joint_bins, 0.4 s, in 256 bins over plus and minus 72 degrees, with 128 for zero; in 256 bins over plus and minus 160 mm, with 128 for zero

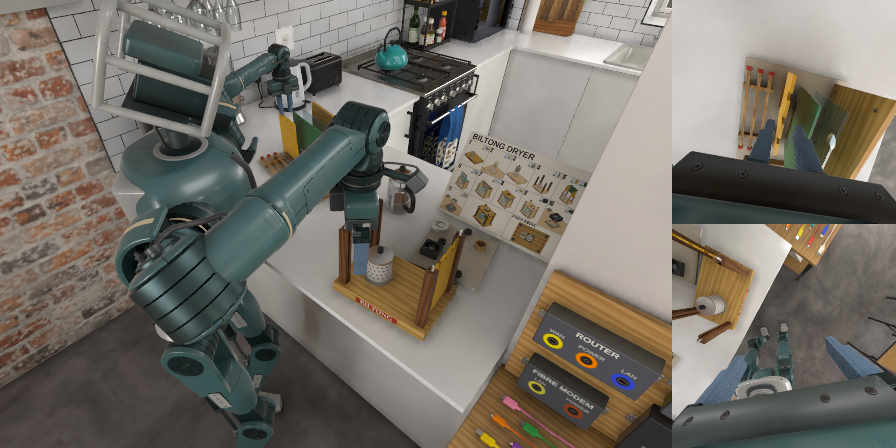R joints 149 46 -118 109 -48 96 -125, 357 -207 439, 0 0 -100, 0 -100 0, 110. L joints 110 109 -92 63 -103 100 -106, 166 761 234, 3 2 -100, 86 51 4, 26. Torso joints 488. Base. Camera 305 -701 899, 3 76 -65, 100 -4 0

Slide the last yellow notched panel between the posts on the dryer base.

128 128 128 128 128 128 128 255 128 129 124 127 130 124 128 61 128 128 128 128
